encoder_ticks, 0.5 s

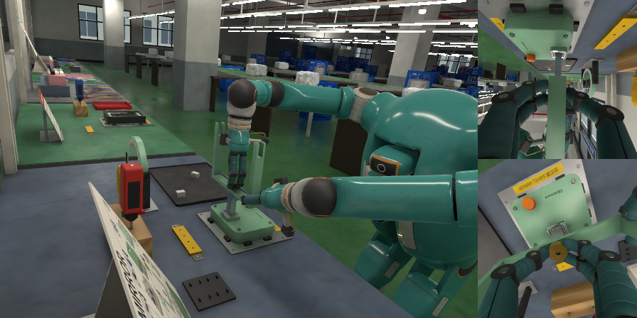R joints 102 45 -68 79 90 -95 -24, 564 -106 150, 1 -1 -100, 17 99 -1, 18, tips 0 -19 145, 12 17 146, -12 16 146. L joints 94 61 -86 95 -21 26 10, 546 -1 149, 13 -90 -42, 99 14 2, 20, tips 0 19 145, 12 -19 147, -12 -18 146. Torso joints 438. Base. Camera 862 650 483, -36 -88 -31, -93 35 9
3213,2561,1278,2950,3072,967,1776,18,0,-19,145,12,17,146,-12,16,146,3122,2743,1070,3133,1805,2339,2158,20,0,19,145,12,-19,147,-12,-18,146,438,0,0,2048

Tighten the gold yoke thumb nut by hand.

3219,2564,1267,2958,3077,975,2544,3,0,-8,142,12,10,144,-12,8,144,3121,2744,1070,3133,1805,2339,2158,5,0,13,143,12,-16,146,-12,-14,146,438,0,0,2048
